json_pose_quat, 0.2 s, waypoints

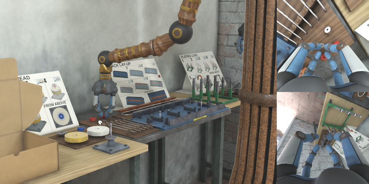R 502 -376 1128, 31 -10 -95, 93 -19 32, 44, tips 0 -32 179, 31 0 178, 0 31 178, -31 0 178. L 542 542 849, 5 3 -100, -32 95 1, 22, tips 0 21 179, 21 0 179, 0 -21 179, -21 0 179. Base. Camera -1326 1398 1353, 85 -48 -19, -49 -87 0
{"right": {"position": [0.502, -0.376, 1.128], "rotation": [0.138, 0.767, 0.621, 0.089], "gripper": 0.044, "thumb": [0.000, -0.032, 0.179], "index": [0.031, 0.000, 0.178], "middle": [0.000, 0.031, 0.178], "ring": [-0.031, 0.000, 0.178]}, "left": {"position": [0.542, 0.542, 0.849], "rotation": [0.028, -0.160, 0.987, 0.012], "gripper": 0.022, "thumb": [0.000, 0.021, 0.179], "index": [0.021, 0.000, 0.179], "middle": [0.000, -0.021, 0.179], "ring": [-0.021, 0.000, 0.179]}, "base": [0.000, 0.000, 0.000]}

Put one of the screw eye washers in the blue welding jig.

{"right": {"position": [0.501, -0.377, 1.129], "thumb": [0.000, -0.033, 0.178], "index": [0.032, 0.000, 0.179], "middle": [0.000, 0.032, 0.179], "ring": [-0.031, 0.000, 0.179]}, "left": {"position": [0.539, 0.541, 0.829], "rotation": [0.003, -0.160, 0.987, 0.002], "thumb": [0.000, 0.022, 0.179], "index": [0.022, 0.000, 0.179]}}
